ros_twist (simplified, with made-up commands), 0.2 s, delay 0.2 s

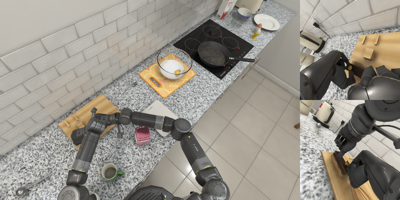R 642 49 57, 25 39 -89, 48 75 46, 0, tips 21 44 80, 17 49 125, 6 43 74, -10 40 66, -22 39 60. L 630 130 47, 0 0 -100, -50 -86 0, 10, tips 17 -29 107, 18 -65 108, 6 -44 74, -10 -40 66, -22 -39 60. Base. Camera 195 91 1046, 37 -37 -85, -58 -81 10

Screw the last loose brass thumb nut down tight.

right_twist: {linear: {x: 0.000, y: 0.000, z: 0.000}, angular: {x: 0.00, y: 0.00, z: 0.00}}
right_gripper: {position: 0.000}
right_thumb: {thumb_x: 0.000, thumb_y: 0.000, thumb_z: 0.000}
right_index: {index_x: 0.000, index_y: -0.005, index_z: -0.003}
right_middle: {middle_x: 0.000, middle_y: 0.000, middle_z: 0.000}
right_ring: {ring_x: 0.000, ring_y: 0.000, ring_z: 0.000}
right_little: {little_x: 0.000, little_y: 0.000, little_z: 0.000}
left_twist: {linear: {x: 0.005, y: -0.002, z: -0.005}, angular: {x: 0.00, y: 0.00, z: -0.20}}
left_gripper: {position: 0.003}
left_thumb: {thumb_x: 0.000, thumb_y: 0.000, thumb_z: 0.000}
left_index: {index_x: 0.000, index_y: -0.003, index_z: 0.001}
left_middle: {middle_x: 0.000, middle_y: 0.000, middle_z: 0.000}
left_ring: {ring_x: 0.000, ring_y: 0.000, ring_z: 0.000}
left_little: {little_x: 0.000, little_y: 0.000, little_z: 0.000}
cmd_vel: {linear: {x: 0.000, y: 0.000}, angular: {z: 0.00}}
